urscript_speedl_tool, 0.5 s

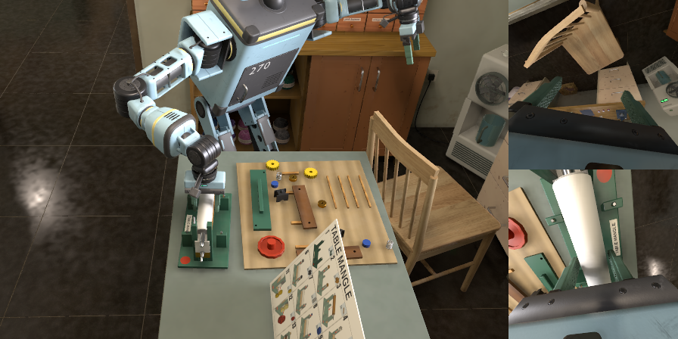R -105 1028 1022, 0 100 0, -100 0 0, 53. L 600 817 1611, 32 94 -14, 43 -1 90, 110. Base. Camera 1128, 2 65 76, 100 -4 0

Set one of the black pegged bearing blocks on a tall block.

speedl(in_tool([-0.005, -0.008, -0.098, 0.00, 0.00, -0.05]), a=5) # right
rq_move(149) # right
speedl(in_tool([0.000, 0.000, 0.000, 0.00, 0.00, 0.00]), a=5) # left
rq_move(0) # left
set_base([0.000, 0.000, 0.000])
